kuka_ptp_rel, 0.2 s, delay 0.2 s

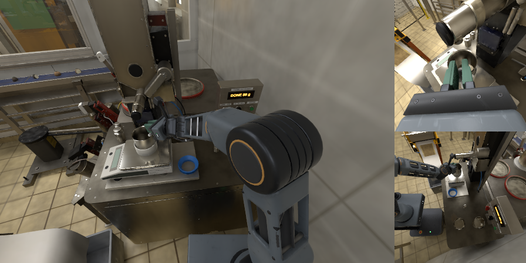R joints -29 18 111 112 32 -128, 504 354 266, 44 82 -38, 88 -48 0, 11. Torso joints 519. Base. Camera 22 167 701, 72 0 -69, 0 -100 0

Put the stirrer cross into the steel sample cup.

PTP_REL {A1 -1.18, A2 1.70, A3 -2.96, A4 -2.35, A5 -2.00, A6 3.01}
GRIP(0.0)
